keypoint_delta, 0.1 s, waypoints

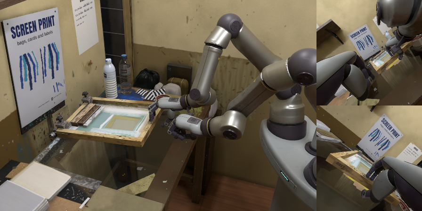R -5 817 1154, -38 91 13, -87 -40 29, 40, tips 17 24 137, 25 80 138, 5 80 138, -14 80 134. L 64 741 943, -40 88 24, 76 47 -45, 0, tips 24 -49 88, 22 -52 137, 6 -36 99, -11 -31 88. Camera 895, 0 54 84, 100 0 0

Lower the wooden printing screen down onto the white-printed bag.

R505531499505503498497500500t500499500i500500500m500500500r500500500 L500500501t500499501i500500500r500500500
